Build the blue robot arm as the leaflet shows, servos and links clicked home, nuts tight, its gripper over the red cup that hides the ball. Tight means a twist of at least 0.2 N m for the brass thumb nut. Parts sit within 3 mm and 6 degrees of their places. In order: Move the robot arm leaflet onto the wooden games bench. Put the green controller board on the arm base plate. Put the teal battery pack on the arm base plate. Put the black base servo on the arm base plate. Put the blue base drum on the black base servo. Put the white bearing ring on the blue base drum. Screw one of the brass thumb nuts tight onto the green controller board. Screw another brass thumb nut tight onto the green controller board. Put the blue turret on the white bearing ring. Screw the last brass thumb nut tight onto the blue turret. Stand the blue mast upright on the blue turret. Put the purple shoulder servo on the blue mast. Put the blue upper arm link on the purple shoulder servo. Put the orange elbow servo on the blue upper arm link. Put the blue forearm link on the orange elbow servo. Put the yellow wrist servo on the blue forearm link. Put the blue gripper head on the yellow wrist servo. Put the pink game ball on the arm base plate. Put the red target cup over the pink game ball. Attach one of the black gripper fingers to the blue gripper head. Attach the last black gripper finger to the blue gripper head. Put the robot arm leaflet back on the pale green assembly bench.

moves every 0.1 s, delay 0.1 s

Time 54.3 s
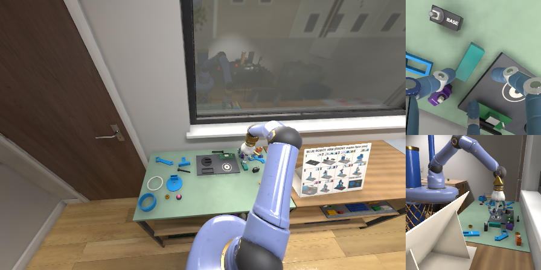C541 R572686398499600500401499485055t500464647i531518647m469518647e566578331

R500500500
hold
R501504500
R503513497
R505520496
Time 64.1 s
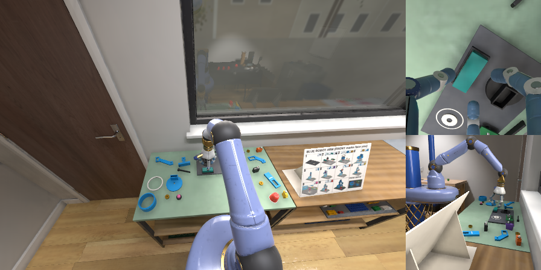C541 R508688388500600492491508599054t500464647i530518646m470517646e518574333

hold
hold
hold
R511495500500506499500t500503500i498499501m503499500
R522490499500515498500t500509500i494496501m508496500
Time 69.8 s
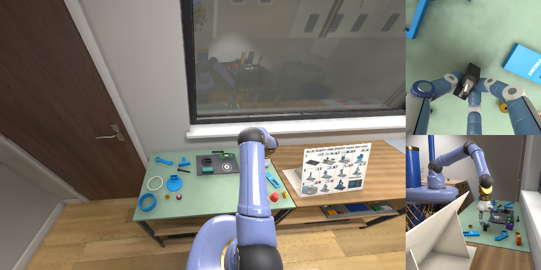C541 R594697384500600501530501405012t500475651i506506646m494506645e544587341

Rt500517495i488488491
Rm511489492
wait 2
R499489500
R495477501499497500500
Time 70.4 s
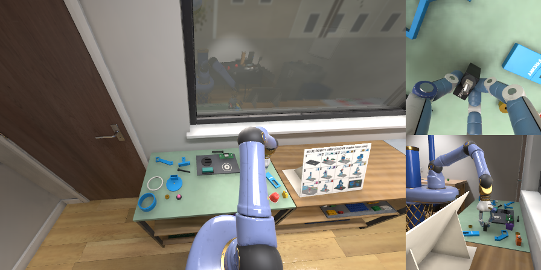C541 R594697384499600501530501405012t500476652i506506646m494506645e544586341

R481475504499485500500
R467480509500473500500e478485494
R459487512500465500500e477487494
R458492512500462499500
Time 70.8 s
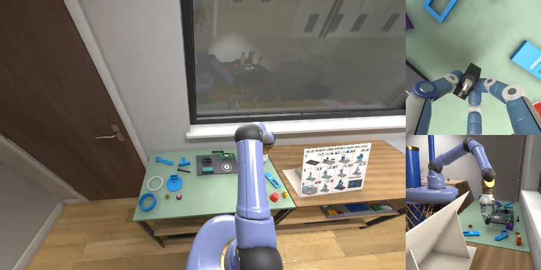C541 R586688386500600500550500413012t500475652i506506646m494506645e538580338

R461495511500462500500
R463496510500462500500
R465496510500462500500
R466496510500462500500
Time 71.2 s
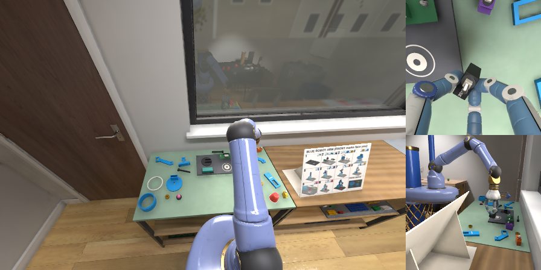C541 R568685391501600500589499455012t500475652i506506646m494506645e531576336

R466497509499462501500
R467497509499462501500
R468497509500462500500
R467497509501461500500
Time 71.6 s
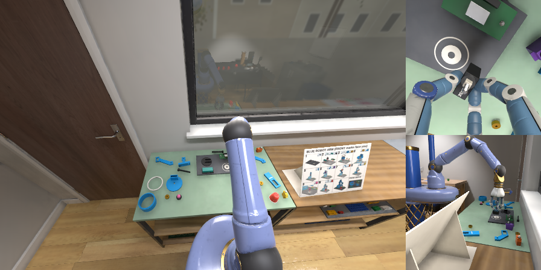C541 R554684395501600499599499512012t500475652i506506646m494506645e528574335

R466497509500461501500
R467497509499462501500
R466497510500462500500
R464496510500462500500
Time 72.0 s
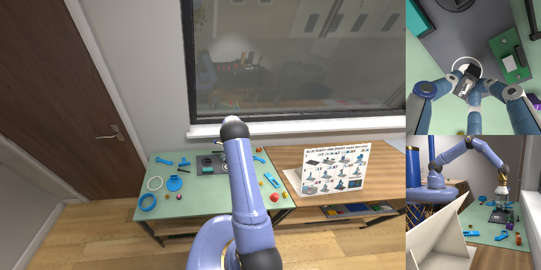C541 R539683399501600499576500565012t500475652i506506646m494506645e525574334

R463496510500463500500
R464497510500465501500
R465499510500469501500
R467500509500473500500
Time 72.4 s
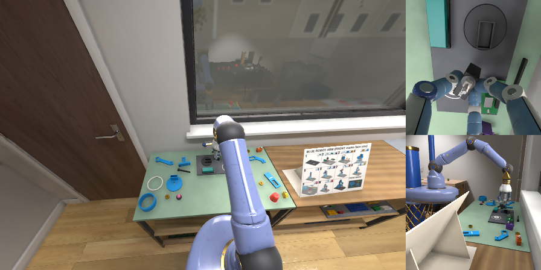C541 R523681404502600500529500596012t500475652i506506646m494506645e522576335

R470503509500478500500
R475506507500482500500
R486510504500490500500
R501499499500501500500
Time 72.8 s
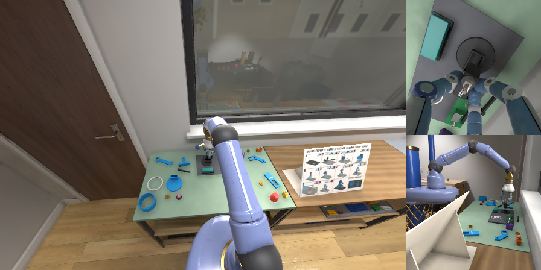C541 R510683407502600500494500600012t500475652i506506646m494506645e518581337

hold
R503496499
hold
hold
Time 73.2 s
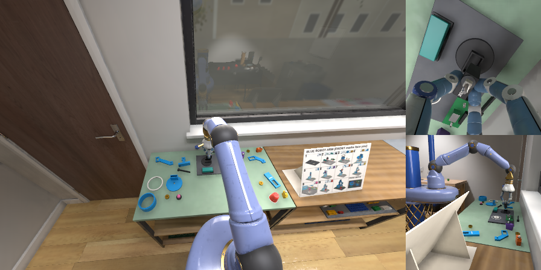C541 R510682407502600500495500600012t500475652i506506646m494506645e518581337

hold
hold
R497507501500498500500
R495512502500496501500
R496509501
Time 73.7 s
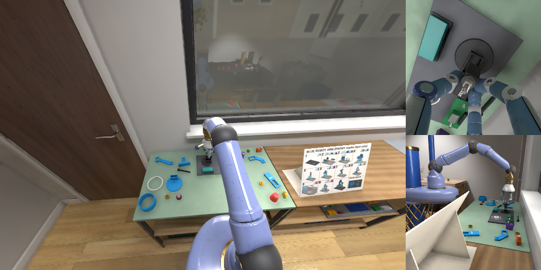C541 R510684408502600500494500600012t500475652i506506646m494506645e518582337

R499503500
hold
hold
R500503502495501499500
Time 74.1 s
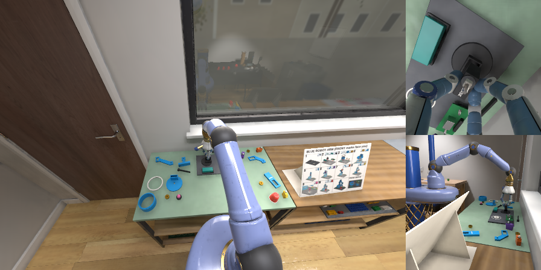C541 R509686408501600500491500600012t500475652i506506646m494506645e518583338

R500505503491501499500
R500506503491501499500
R500505501493501499500
hold
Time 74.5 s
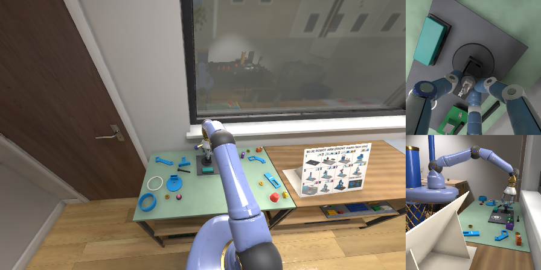C541 R509688408503599490493510599012t500475652i506506646m494506645e518592341

R500501500499500500500
hold
hold
R501500501499500500500
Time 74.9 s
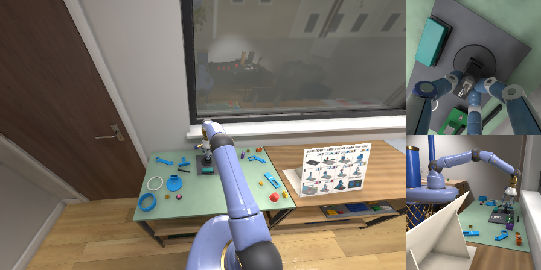C541 R509689408503599487493514599012t500475652i506506646m494506645e518595343

R501501501498500500500
R501501500
hold
hold
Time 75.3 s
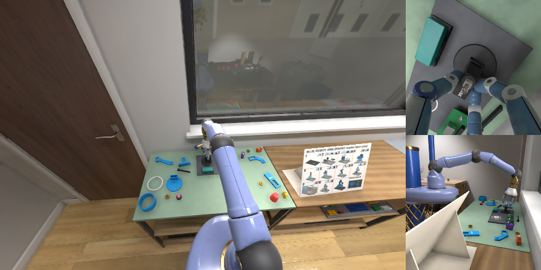C541 R509689408503599485493515599012t500475652i506506646m494506645e518597343

hold
R500500500
R500502500
R500504500
R500505500
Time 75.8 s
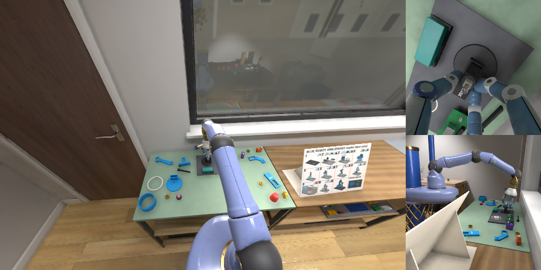C541 R509690409503599485493515599012t500475652i506506646m494506645e518597343

R501506500
R501506500
R500505500
R500505500
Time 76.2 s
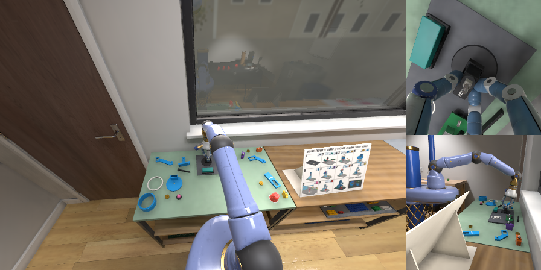C541 R509692409503599485493515599011t500475652i506506646m494506645e518599344

R501505500
hold
R501504500
R500500500
hold
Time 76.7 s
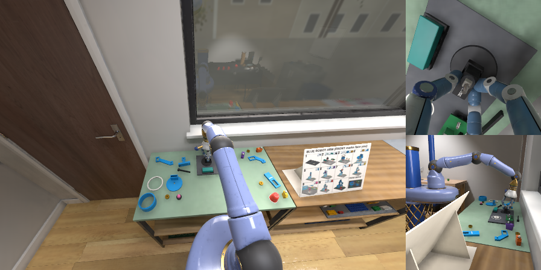C541 R509693409503599485493515599011t500475652i506505645m494505645e518600344

hold
R501500500
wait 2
Rt500488499i510504501m490504502
Rt500491497m490504501
Rt500491496i510504501m489504501
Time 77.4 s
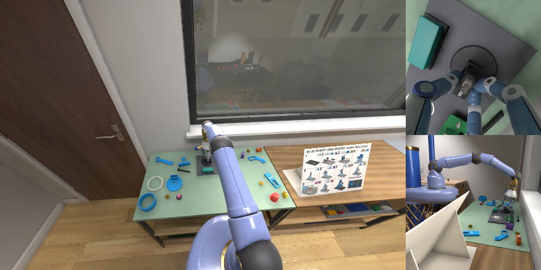C541 R509693409503599485493515599013t500473652i507505645m494506645e518600344

Rt500487497i508504501m492503501
Rt500492499i503501501m497501501
Rt500498499
Rt500504499i499500500m501500500
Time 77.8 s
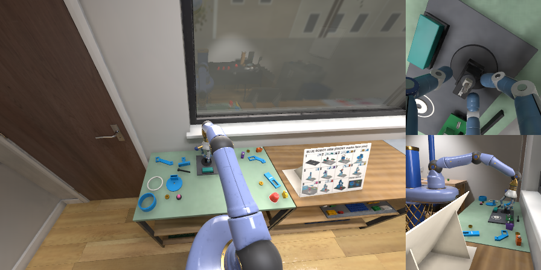C541 R509693409503599485493515599038t500458648i518510647m483510647e518600344

Rt500505499
hold
hold
Rt500501500
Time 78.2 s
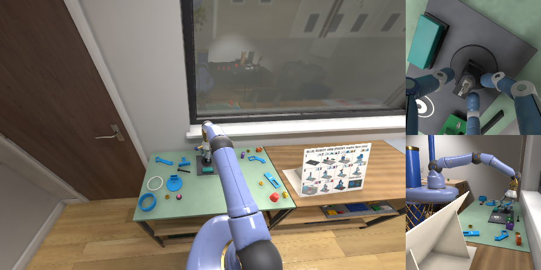C541 R509693409503599485493515599034t500464647i517510647m483510647e518600344

hold
R500498500t500506500i510505500m490505500
R499487501t500500499i514508500m486508500
R497475501500499501500t500493500i518510500m482510500
R488468492501496501500t500486500i517510500m483510500
R476469480501493501500t500483500i517510500m483510500
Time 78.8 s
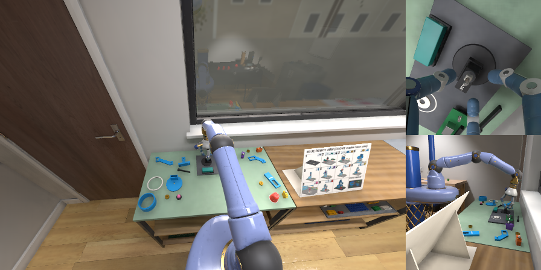C541 R508688409503599485493515599053t500464646i529517647m471517647e518597343

R464478469501490502500t500483500i516509500m484510500
R458489462501488502500t500486500i513508500m487508500
R456496459501487502500
R455498458501487502500
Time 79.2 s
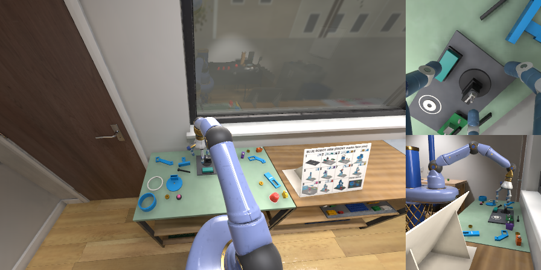C541 R494679397502599488479512597097t500443647i549528647m451528647e512580335

R455499458502486502500
R456500459502486502500
R455500458501485502500
R455500458501485501500
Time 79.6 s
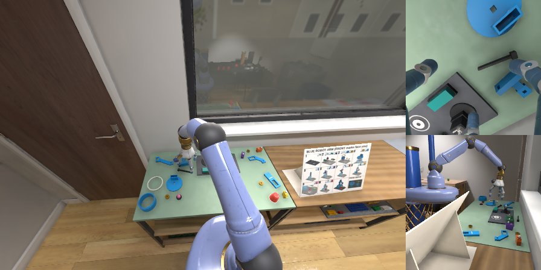C541 R475678379501600492459508591105t500439647i552531647m448530647e504570325

R455500458502485501500
R455500459502485502500
R455500459502486502500
R456500459502486501500
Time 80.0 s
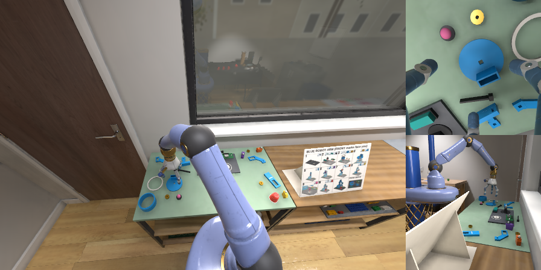C541 R455679361501600495439505579105t500439647i552531647m448530647e496565316

R456500459502487501500
R459500462502489501500
R463501466501490501500
R468503470501492501500
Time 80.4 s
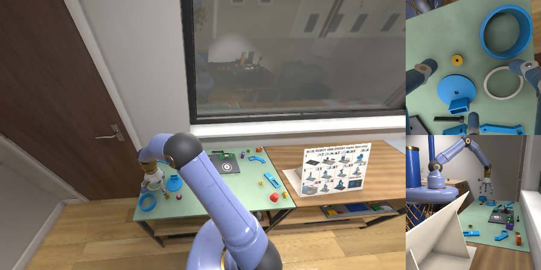C541 R436679343500600499425501566105t500439647i552531647m448530647e487565307

R473506475501494501500
R479508480500496500500
R488512489500498500500
R496514496
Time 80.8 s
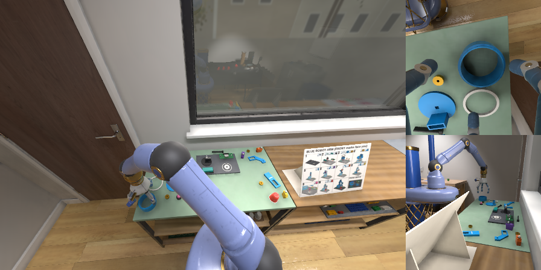C541 R424681332500600499419501558105t500439647i552531647m448530647e480568302

R499509499
R500502500
hold
hold
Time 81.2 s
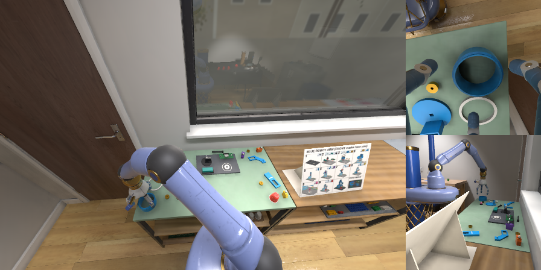C541 R423685331500600500418500558105t500439647i552531647m448530647e478570302

R498510503
R495521505
R495524504
R497521502
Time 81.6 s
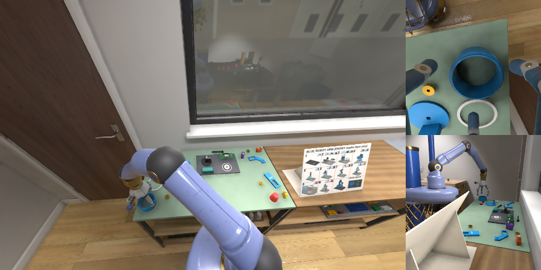C541 R421690332500600500418500558105t500439647i552531647m448530647e476574304

R500517501
R500512501
R500506500
hold
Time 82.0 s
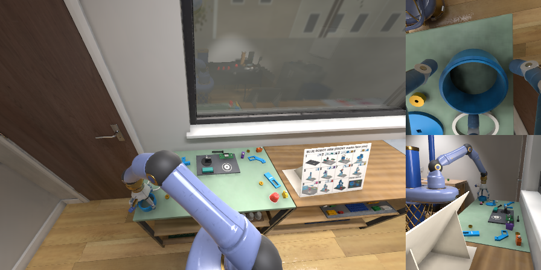C541 R421697333500600500418500558105t500439647i552531647m448530647e474579305

hold
hold
Rt500506500i499499500m501499500
Rt500508500i494496500m506496500
Rt500506500i492495500m508495500
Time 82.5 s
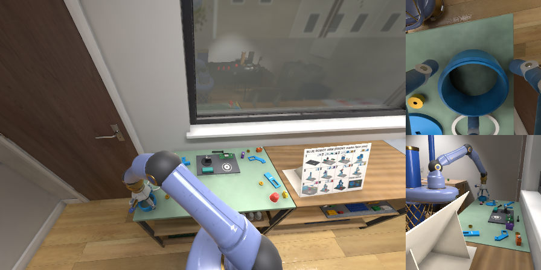C541 R421698333500600500418500558102t500443647i552530647m448530647e474580306

Rt500502500i497498500m503498500
Ri497498500m503498500
hold
R500500500t500502500
Rt500499500i500500499m500500499
Rt500503500i494497500m506497500
Rt500509500i487493499m513493499
Rt500514498i482489497m519490497
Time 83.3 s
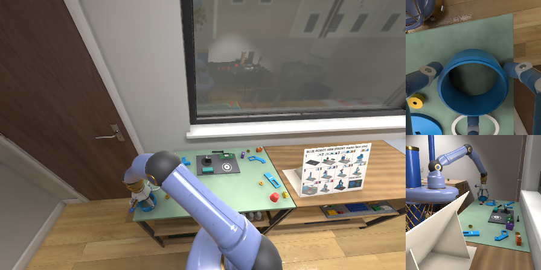C541 R421698333500600500418500558088t500447647i544526647m455525647e474580306

Ri484491497m517491497
Rt500509499i487493498m513493498
Rt500506500i491495499m509495499
Rt500504500i494497499m506497499
Rt500502500i496498500m504498500
Rt500502500m503498500
R500497500
R500486500t500504500i493496500m506497500
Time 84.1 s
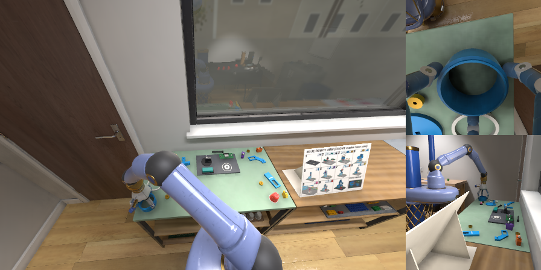C541 R421698333500600500418500558087t500447647i545525647m456525647e474580306

R500473500t500506500i491495499m509495499
R500459500500501500500t500507500i491495499
R500449500500502500500
R501443500500503500500t500505500i492496500m508496500
